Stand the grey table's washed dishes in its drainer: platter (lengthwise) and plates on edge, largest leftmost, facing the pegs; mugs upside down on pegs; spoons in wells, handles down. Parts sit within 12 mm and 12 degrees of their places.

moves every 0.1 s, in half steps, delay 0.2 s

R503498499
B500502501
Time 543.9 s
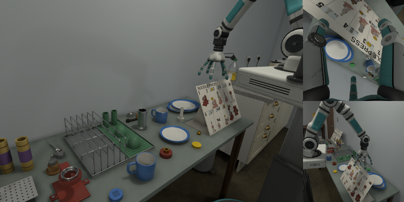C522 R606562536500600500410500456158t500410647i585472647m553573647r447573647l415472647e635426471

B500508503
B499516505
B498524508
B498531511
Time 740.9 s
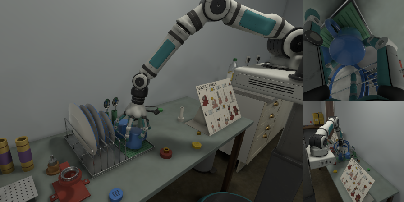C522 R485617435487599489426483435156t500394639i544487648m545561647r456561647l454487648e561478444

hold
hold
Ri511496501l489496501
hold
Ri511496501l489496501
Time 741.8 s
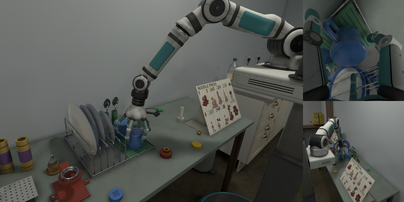C522 R485618435487599489426483435156t500394639i560482649m545561647r456561647l439482649e560479444

Ri509496498l493497498
Rt500501500l495498498
hold
Rt500501500
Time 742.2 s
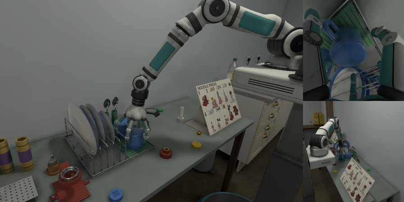C522 R485618435487599489426483435156t500394639i570477647m545561647r456561647l430478647e560479444

Rt500501501
R502496501
R503488499t500501500
R503478497
R506464496499500502500
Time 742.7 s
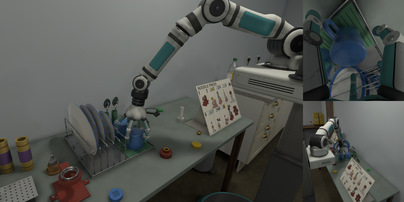C522 R485618435487599489426483435155t500396640i572477647m545561647r456561647l428477647e560478444

R511450496t500501500
R517432492
R523420488
R526414485
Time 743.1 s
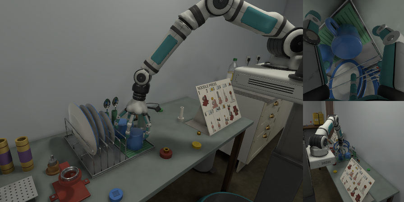C522 R487608434486598489426482436154t500397639i572477647m545561647r456561647l428477647e564469444

R531410483t500499500
R537410486
R542412488
R546414490
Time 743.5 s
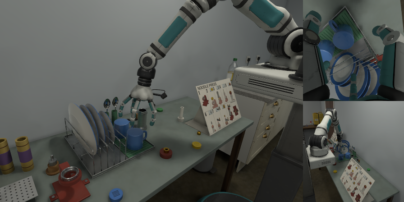C522 R493589431486598489426482436154t500396639i572477647m545561647r456561647l428477647e573453442

R550416491
R549420493
R544428493
R535446496
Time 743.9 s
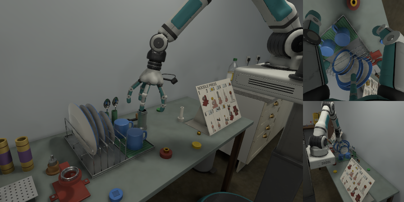C522 R503571429486598489426482435154t500396639i572477647m545561647r456561647l428477647e586439442

R523464497
R512482499
hold
hold
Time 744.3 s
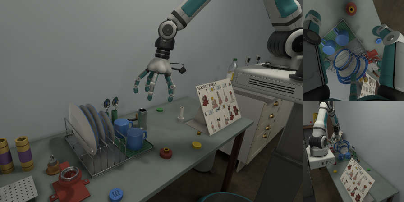C522 R508563428486598489426482436154t500396639i572477647m545561647r456561647l428477647e593433442

hold
hold
hold
hold
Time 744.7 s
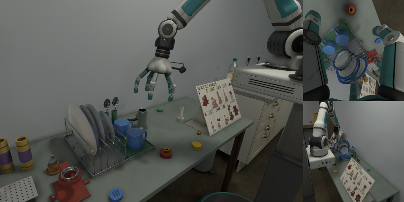C522 R508563428486598489426482435154t500396639i572477647m545561647r456561647l428477647e593433442

hold
hold
hold
hold
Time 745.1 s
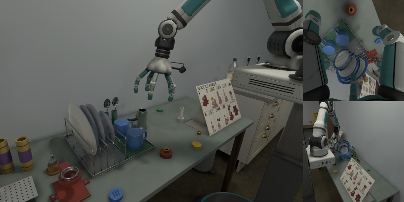C522 R508563428486598489426482435154t500396639i572477647m545561647r456561647l428477647e593433442

hold
hold
hold
hold
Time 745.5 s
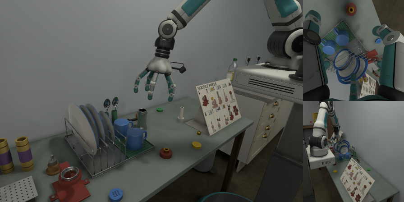C522 R508563428486598489426482435154t500396639i572477647m545561647r456561647l428477647e593433442

done
